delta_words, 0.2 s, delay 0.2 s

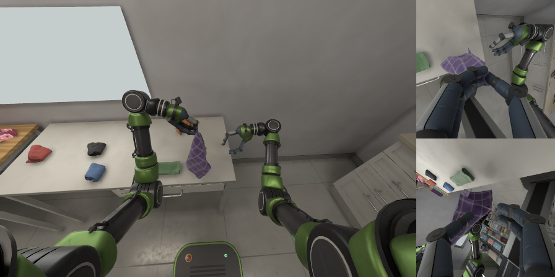R 104 599 462, -73 58 -36, 68 53 -51, 40, tips 0 -29 146, 12 28 147, -12 28 147. L -59 432 426, 55 83 12, 83 -52 -22, 0, tips 0 4 146, 12 -4 146, -12 -5 148. Base. Head -3 49. Camera 1600, 0 75 66, 100 0 0

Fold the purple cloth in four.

R left 16 down 9 near 6 tipnear 13 ccw 4 open 1i500501500m500500500 L right 9 down 5 near 20 cw 2t500485492i500509495m500514493 B500500500 E499501
